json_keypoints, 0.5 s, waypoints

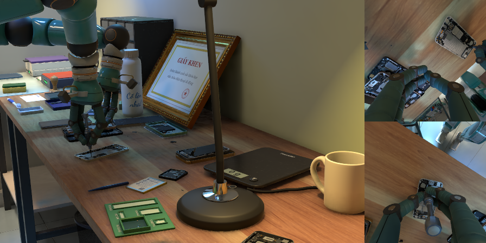R 489 -91 54, 0 0 -100, -53 85 0, 4, tips 0 -10 145, 12 9 146, -12 13 145. L 562 49 56, -29 -12 -95, -70 -65 29, 0, tips 0 6 145, 12 -4 146, -12 -3 146. Base. Camera 172 -1256 391, 43 87 -25, 90 -45 -2
{"right": {"points": [489.0, -90.8, 173.7, 495.6, -101.0, 53.8, 483.1, -81.0, 53.7], "thumb": [0.0, -9.7, 145.0], "index": [11.5, 9.0, 146.0], "middle": [-11.5, 12.9, 145.4]}, "left": {"points": [596.8, 62.4, 170.4, 555.4, 42.0, 59.1, 569.4, 55.1, 53.3], "thumb": [0.0, 5.7, 145.1], "index": [11.5, -3.9, 146.2], "middle": [-11.5, -3.2, 146.3]}, "base": [0.0, 0.0, 0.000]}

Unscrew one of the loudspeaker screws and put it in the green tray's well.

{"right": {"points": [489.0, -90.8, 177.8, 494.7, -99.4, 57.8, 484.1, -82.5, 57.7], "thumb": [0.0, 4.6, 138.0], "index": [11.5, 3.8, 143.8], "middle": [-11.5, -4.2, 137.3]}, "left": {"points": [596.5, 62.5, 170.2, 555.2, 42.1, 58.9, 569.1, 55.1, 53.2], "thumb": [0.0, 3.9, 144.4], "index": [11.5, -2.4, 145.4], "middle": [-11.5, -1.6, 145.9]}, "base": [0.2, 0.0, 0.000]}
